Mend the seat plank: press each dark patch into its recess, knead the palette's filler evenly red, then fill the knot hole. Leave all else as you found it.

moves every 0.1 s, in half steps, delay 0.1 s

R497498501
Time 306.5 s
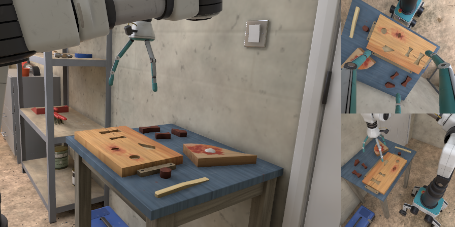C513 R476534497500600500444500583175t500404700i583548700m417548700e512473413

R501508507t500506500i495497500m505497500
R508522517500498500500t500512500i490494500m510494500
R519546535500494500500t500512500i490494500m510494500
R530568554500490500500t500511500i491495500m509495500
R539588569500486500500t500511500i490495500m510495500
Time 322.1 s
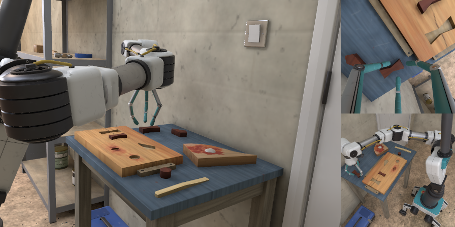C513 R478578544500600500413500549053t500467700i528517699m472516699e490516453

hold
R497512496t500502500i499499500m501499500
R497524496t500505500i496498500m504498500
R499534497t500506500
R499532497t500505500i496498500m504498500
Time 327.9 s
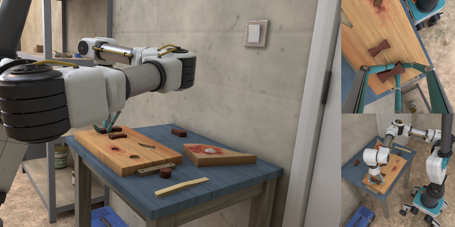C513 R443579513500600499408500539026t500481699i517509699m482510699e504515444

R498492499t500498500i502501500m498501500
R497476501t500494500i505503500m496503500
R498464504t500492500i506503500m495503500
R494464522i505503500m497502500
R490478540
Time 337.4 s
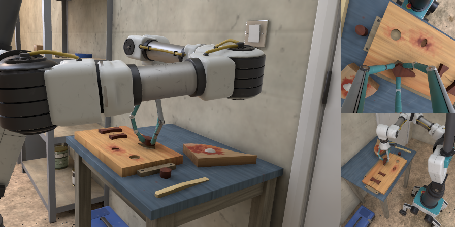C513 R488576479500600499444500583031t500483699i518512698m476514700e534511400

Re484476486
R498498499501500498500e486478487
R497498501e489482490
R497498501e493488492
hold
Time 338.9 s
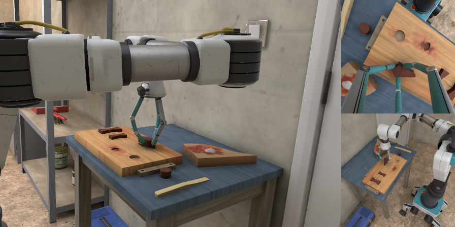C513 R489576477500600500437500578032t500483698i517512698m476514700e530505396

R496508500500498500500
R497510501
R497510501
hold
hold
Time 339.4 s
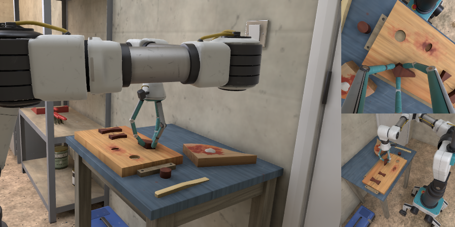C513 R488579477500600500436500577032t500483698i517512698m476514700e531507396

hold
R497502501t499507498i487498496m520490493
R497504501t500502499i496499499m506497498
Rt500499500i501500500m499500500
Rt500498500i501501500m499500500
Rt500498500i501501500m499501500
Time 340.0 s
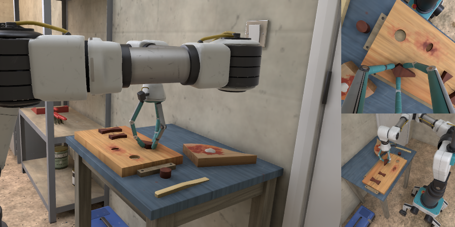C513 R488580477500600500436500577034t500482698i519512699m474515700e531507396

R497492501t500498500i502502500m499501500
R498478499t500492500i506503500m495503500
R495462497t500488501i509504501m493504500
R483464483i507502501m496502500
R471476471t500494501m500499500
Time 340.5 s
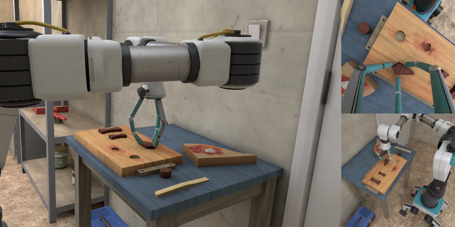C513 R488576477500600500436500577052t500471699i526516699m469519700e531506396

R470500470t500498500m503498500
R479516479
R489530490
R495530497
R496522500e501508498
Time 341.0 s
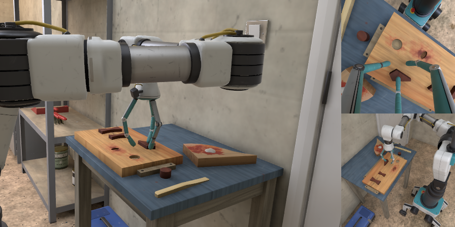C513 R484577473500600500436500577053t500467699i528516700m472517699e531506394

R496518498
hold
hold
R498494495t500499500i501501500m497502503
R501474487
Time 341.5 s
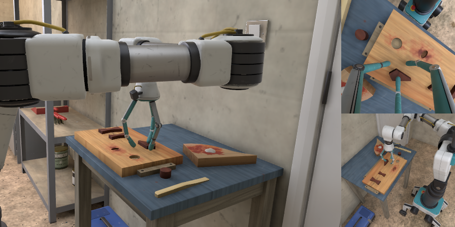C513 R484578473501600502436499577052t500467699i528516700m472516697e531506393

R519462458495502502500m497502503
R537458425497506501500m500500501
R556470389498510499500m501499499
R565486374500512500500
R568500373500512500500e511506344
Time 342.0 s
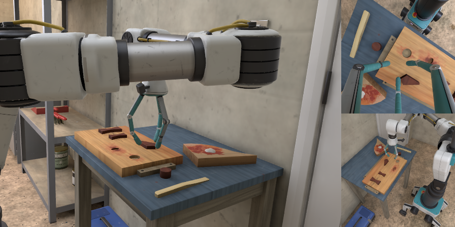C513 R491572459500600500439500579055t500466699i529517700m470517700e534503381

R560510385500510500500
R542524418498506499500
R521534455
R507530485
hold
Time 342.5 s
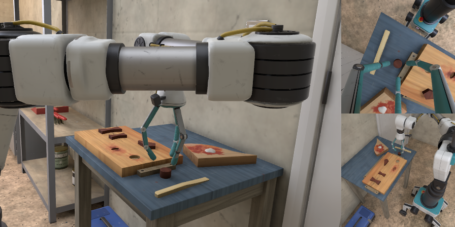C513 R502576440500600501443499582055t500466699i529517700m470517700e536506355

R497504501
hold
hold
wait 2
R497514501t500505500i496497500m504498500
R496528498
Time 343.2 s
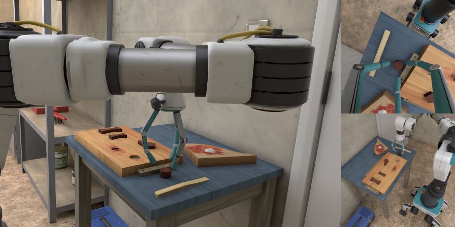C513 R502578440500600500444500583055t500466699i529517700m470517700e536508355

R496538498t500505500i496497500m504498500
R496534498t500505500i496497500m504497500
R497522501t500505500i496498500m504497500
Rt500505500i496498500m504497500
R497502501t500505500i496498500m505498500
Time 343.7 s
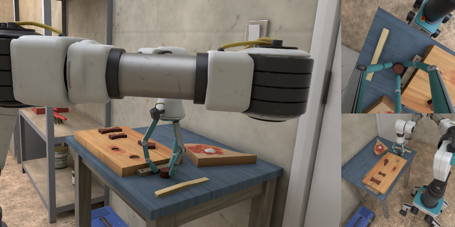C513 R502584439500600500444500583039t500475699i523513699m477513700e536512354

Rt500505500i496498500m505498500
Rt500505500i496498500m505498500
Rt500505500i496498500m504497500
Rt500503499i495497498m505497498
Rt500509496i487492495m513492495
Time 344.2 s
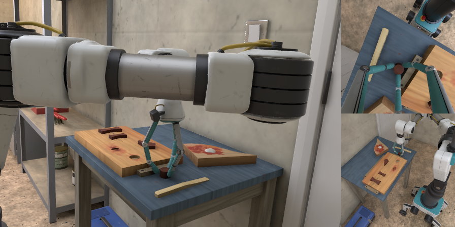C513 R502585439500600500444500583029t500481700i519511700m481511700e536512354

Rt500515494i480488492m520488492
Rt500516494i479488492m521488492
Rt500515495
R497494501
R497480501t500514496
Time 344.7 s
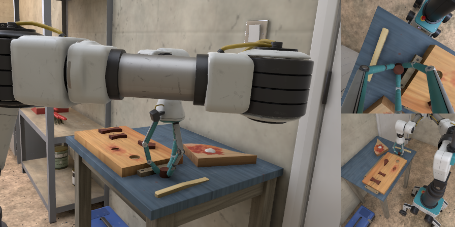C513 R502585439500600500444500583026t500482698i517510699m482510699e536512354

R496460503
R484434510
R466420522e500450529
R436434543
R410460562
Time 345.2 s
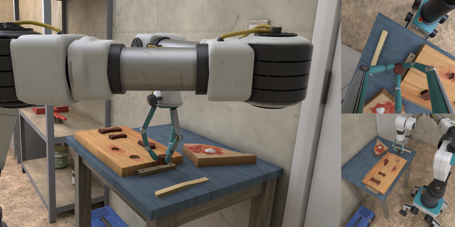C513 R499574442500600501444500583026t500482698i517510699m483510699e536507357

R396488571
R400504568
R426518549
R454528527
R480522510
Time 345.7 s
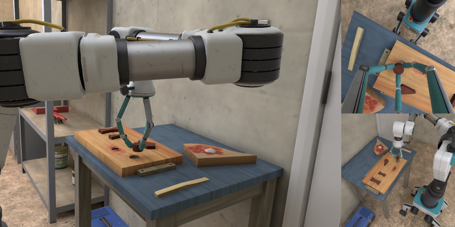C513 R480573454501600500444501583026t500482698i517510699m483510699e534502380

hold
hold
hold
hold
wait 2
R497502501
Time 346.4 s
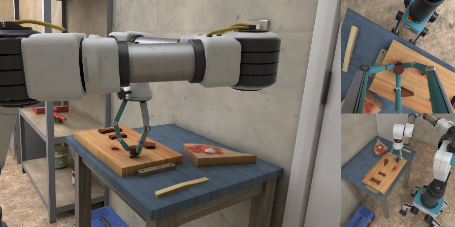C513 R479575455500600500444500583026t500482698i517510699m483510699e534504382

R497506501
R498510499
R498512499e503506493
R498512499e503506495
R497510501e503504495
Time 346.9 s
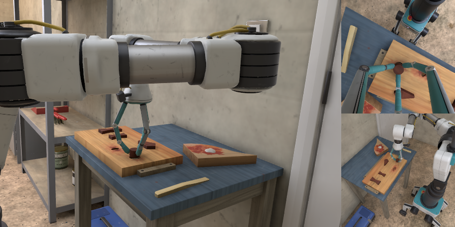C513 R479577455500600500444500583026t500482698i517510699m483510699e534505382

R497510501
Rm522488491
hold
hold
hold
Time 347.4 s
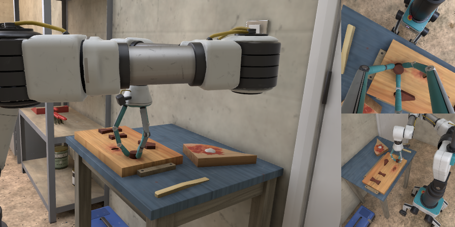C513 R479579455500600500443500583026t500482698i518510699m483511699e534506382

R497500501t500508498i487493496m513493496
Rt500501500i498499500m502499500
Rt500499500i501500500m499500500
R497500501t500499500i501501500m499501500
R497498501t500498499i501501499m499501499
R497492501t500498500i502501500m498501500
R497476501t500493500i505503500m494503500
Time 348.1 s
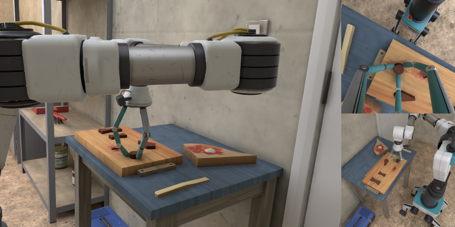C513 R479580455500600500444500583031t500480699i520511699m481512699e534506382

R496462505t500493501i505503500
R484464519t500494501
R472478537
R471500539
R478518527t500499500
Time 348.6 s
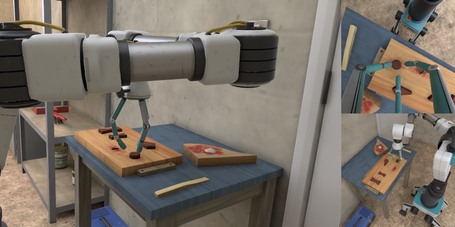C513 R477574458500600500444500583045t500472699i525514699m475515699e533503386

R490528513
R494530504
R497522501
hold
hold
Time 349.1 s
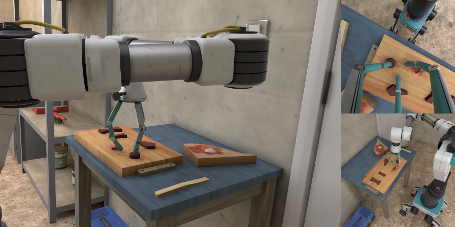C513 R475578461501600500444501583045t500471698i525514699m475515699e532505391

Rt500499502
hold
R497512501m500499500
R498494499t500500501i497498499m503497499
R506474492t500506499i489494497m511493497
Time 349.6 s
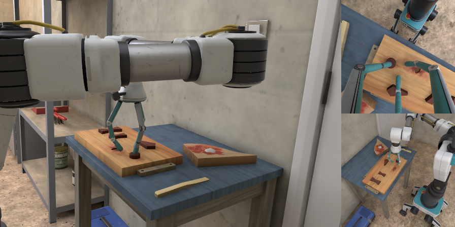C513 R475578461501600499444502583045t500471698i525514699m475515699e532505391

R535462463502496501500t500513497i482490495m518490495
R567458432500494500500t500499500i503502501m497502501e518478389
R595472405498490499500t500494502
R610486392496488498500
R612494387495486497500
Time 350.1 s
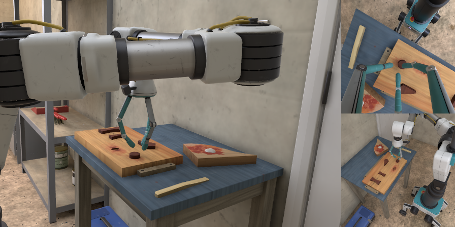C513 R485572452501600499441501581036t500474699i520512698m480512699e535502376

R611500389494486495500
R603514398494488495500
R590532412495490496500
R559546439e484528415
R530552470
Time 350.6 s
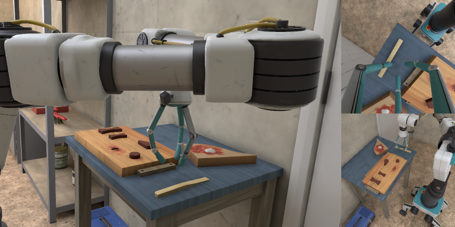C513 R509574429503600497434504575043t500472699i524514699m476514699e534506345

R508536493
R499518502
hold
hold
hold
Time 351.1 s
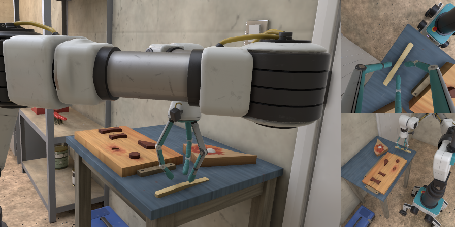C513 R513581425504600496433505574043t500472699i524514699m476514699e533509340

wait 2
R494502495500504500500
R490506489500506500500
R490514489500506500500
R492518494
R496522498
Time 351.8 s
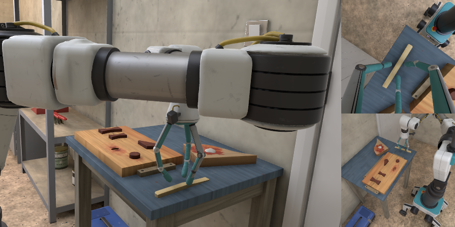C513 R512583424504600496435505576043t500472699i524514699m476514699e533510338

R497520501
R497516501
R497510501
hold
hold
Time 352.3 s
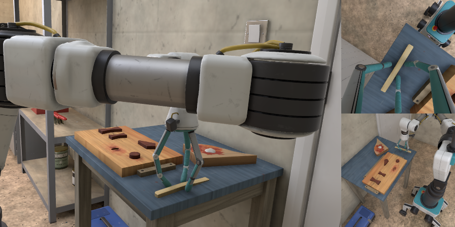C513 R512587424503600496435505576043t500472699i524514699m476514699e533513338

R498500499
hold
Rm499501500
Rt500511500i501500501m501500500
Rt500509501i502500501
Rt500510501i503501502
Rt500511500i504501502
